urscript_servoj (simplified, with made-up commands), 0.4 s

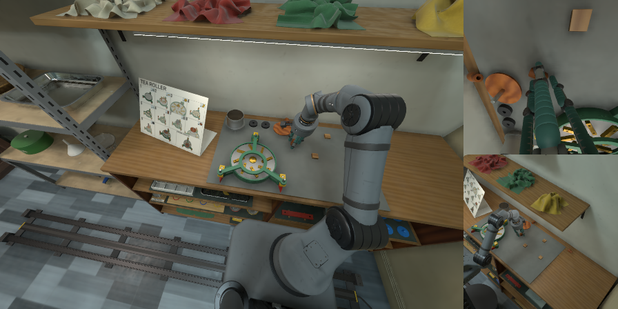R joints 51 -63 36 93 -21 47 52, 612 -51 36, 21 -6 -98, -71 -70 -12, 41. Torso joints 690. Base. Camera 12 181 675, 58 11 -81, 18 -98 0
servoj([0.8880, -1.1078, 0.6202, 1.6201, -0.3712, 0.8244, 0.9149])
rq_move(173)
set_torso([0.690])
set_base([0.000, 0.000, 0.0000])

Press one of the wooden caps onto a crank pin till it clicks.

servoj([0.8871, -1.1088, 0.6246, 1.6215, -0.3696, 0.8154, 0.9197])
rq_move(218)
set_base([0.000, 0.000, 0.0002])
